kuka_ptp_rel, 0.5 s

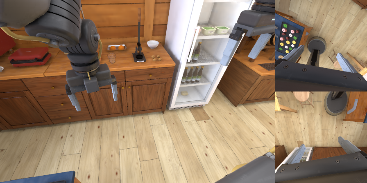R joints 1 141 17 114 -78 52 127, 350 -448 598, 0 0 -100, 0 100 0, 110. L joints 145 -10 -132 99 -29 46 -156, 461 -20 468, 0 0 -100, 0 -100 0, 110. Torso joints 875. Base. Head -22 41. Camera 133 -32 778, 69 -28 -66, -37 -93 0

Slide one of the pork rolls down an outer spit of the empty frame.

R: PTP_REL {A1 -1.37, A2 0.38, A3 0.24, A4 -0.89, A5 0.45, A6 -0.10, A7 0.00}
L: PTP_REL {A1 -0.69, A2 -0.19, A3 -0.72, A4 -1.06, A5 0.08, A6 0.42, A7 -0.76}
SET_base({forward 18.0, left 0.0, turn_left 0.64})
